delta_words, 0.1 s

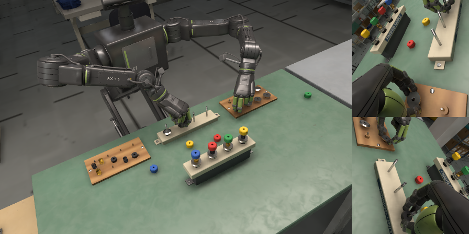R -52 693 733, -1 100 1, 95 1 -31, 13, tips 15 32 124, 24 60 125, 5 60 125, -10 43 56, -22 42 51. L 188 714 826, -1 100 -2, 32 2 95, 24, tips 15 -26 124, 24 -65 125, 6 -66 125, -9 -40 58, -21 -40 53. Base. Camera 743, -7 67 74, 100 10 0

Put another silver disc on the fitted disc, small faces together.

R down 9 close 13t502515495i498492497m500492497r500500500l501499500 L down 1 close 15t501484495i499508498m500508497r500499499l500499499 B500500500
